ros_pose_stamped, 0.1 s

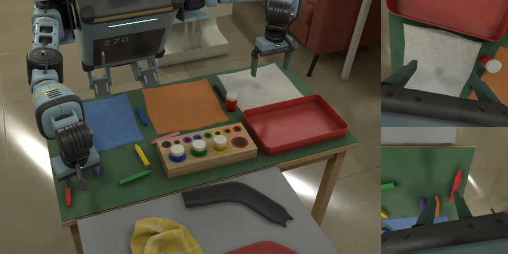R 662 -298 820, -28 -7 -96, 22 -98 0, 37. L 448 396 884, 0 0 -100, 0 -100 0, 110. Base. Camera 1518 -304 1731, -70 27 -67, 35 94 1
right_pose: {position: {x: 0.6625, y: -0.2982, z: 0.8201}, orientation: {x: 0.983, y: 0.107, z: -0.146, w: 0.017}}
right_gripper: {position: 0.0368}
left_pose: {position: {x: 0.4484, y: 0.3962, z: 0.8837}, orientation: {x: 1.000, y: 0.000, z: 0.000, w: 0.000}}
left_gripper: {position: 0.1100}
base: {forward: 0.0000, left: 0.0000, turn_left: 0.000}

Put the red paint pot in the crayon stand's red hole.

right_pose: {position: {x: 0.6654, y: -0.3085, z: 0.8148}, orientation: {x: 0.988, y: 0.046, z: -0.149, w: 0.012}}
left_pose: {position: {x: 0.4484, y: 0.3961, z: 0.8837}, orientation: {x: 1.000, y: 0.000, z: 0.000, w: 0.001}}
base: {forward: -0.0001, left: -0.0001, turn_left: 0.000}
